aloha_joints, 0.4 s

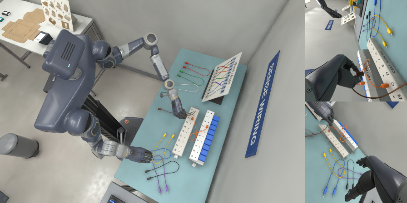R joints 99 15 -68 142 31 -109 -7, 322 -282 234, 0 0 -100, 100 0 0, 96, tips 15 -12 123, 21 106 124, 4 106 125, -13 107 122, -28 104 102. L joints 31 82 -117 85 -3 1 29, 571 -9 170, 71 -21 -67, 18 98 -12, 1, tips 19 -34 124, 18 -56 125, 6 -45 63, -10 -43 56, -22 -42 51. Torso joints 737. Base. Camera 522 -411 1222, -15 42 -89, 99 11 -12
[0.549, 1.430, -2.048, 1.488, -0.046, 0.022, 0.509, 0.02, 0.019, -0.034, 0.124, 0.018, -0.056, 0.125, 0.006, -0.045, 0.063, -0.010, -0.043, 0.056, -0.022, -0.042, 0.051, 1.732, 0.256, -1.194, 2.481, 0.548, -1.895, -0.114, 1.00, 0.015, -0.012, 0.123, 0.021, 0.106, 0.124, 0.004, 0.106, 0.125, -0.013, 0.107, 0.122, -0.028, 0.104, 0.102, 0.737, 0.000, 0.000, 0.000]

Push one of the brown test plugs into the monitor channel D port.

[0.401, 1.280, -2.051, 1.118, -0.145, 0.256, 0.373, 0.00, 0.022, -0.056, 0.116, 0.020, -0.034, 0.115, 0.006, -0.045, 0.063, -0.010, -0.043, 0.056, -0.021, -0.041, 0.052, 1.735, 0.254, -1.194, 2.483, 0.549, -1.897, -0.116, 1.00, 0.015, -0.012, 0.123, 0.021, 0.106, 0.124, 0.004, 0.106, 0.125, -0.013, 0.107, 0.122, -0.028, 0.104, 0.102, 0.737, 0.000, 0.000, 0.000]
